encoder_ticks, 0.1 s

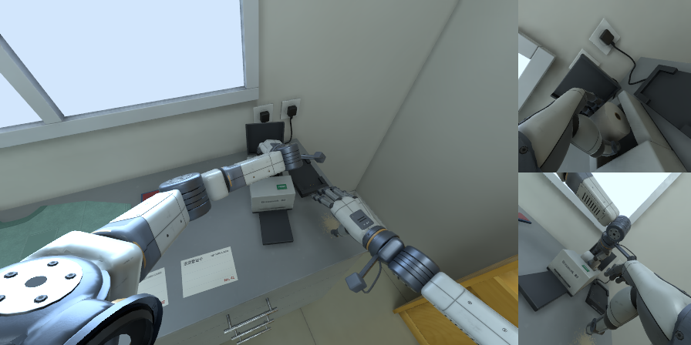R joints 38 46 -70 105 21 -10 26, 460 -4 139, 41 41 -82, 46 68 57, 93, tips 15 -7 124, 21 101 125, 4 101 125, -12 101 121, -28 101 104. L joints 53 20 -61 64 3 -77 72, 607 214 104, 10 25 -96, -84 -50 -22, 60, tips 15 -7 125, 21 -82 125, 4 -83 125, -13 -82 121, -27 -89 109. Torso joints 651. Camera 112 33 641, 61 28 -74, 42 -91 0
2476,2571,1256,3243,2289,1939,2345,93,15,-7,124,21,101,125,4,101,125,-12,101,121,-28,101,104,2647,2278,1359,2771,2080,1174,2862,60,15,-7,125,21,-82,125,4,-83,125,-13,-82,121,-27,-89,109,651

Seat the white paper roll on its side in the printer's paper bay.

2475,2571,1256,3243,2288,1940,2345,93,15,-7,124,21,100,125,4,101,125,-13,102,122,-28,101,104,2644,2275,1358,2763,2076,1181,2866,46,15,-36,121,20,-66,123,4,-73,124,-13,-79,122,-27,-89,110,651
